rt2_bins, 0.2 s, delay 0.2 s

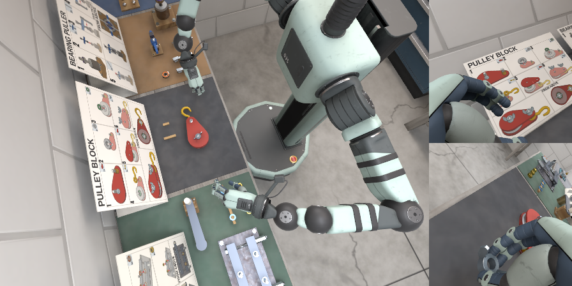R 414 -142 46, 0 0 -100, -4 100 0, 14, tips 13 25 104, 20 53 105, 6 51 105, -8 34 51. L 459 282 214, 21 -65 -73, -90 17 -40, 36, tips 12 -15 104, 20 -64 105, 5 -64 105, -8 -34 55. Base. Camera 526 368 957, -10 -28 -95, -95 32 1

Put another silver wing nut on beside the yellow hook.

0 145 156 128 128 128 172 254 128 128 128 128 128 128 128 128 128 128 128 128 128 129 128 128 128 128 139 128 128 128 128 128 128 128 128 128 128 128 128 128 128 128
